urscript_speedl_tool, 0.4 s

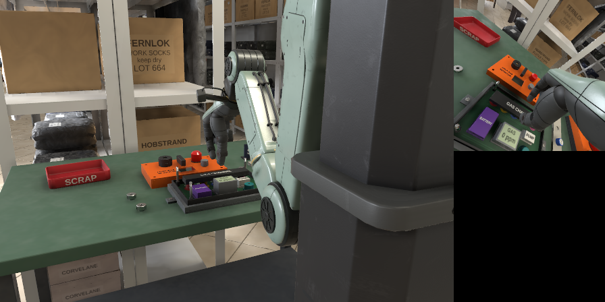R -27 274 894, 0 100 0, -39 0 92, 18, tips 20 30 149, 20 83 150, 8 52 89, -13 48 80. Base. Camera 367, 0 28 96, 100 0 0

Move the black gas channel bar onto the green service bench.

speedl(in_tool([0.001, -0.001, 0.046, 0.00, 0.00, 0.00]), a=5)
rq_move(214)
set_thumb([0.000, 0.000, 0.000])
set_index([0.000, 0.000, 0.000])
set_middle([0.000, 0.000, 0.000])
set_ring([0.000, 0.000, 0.000])
set_base([0.000, 0.000, 0.000])
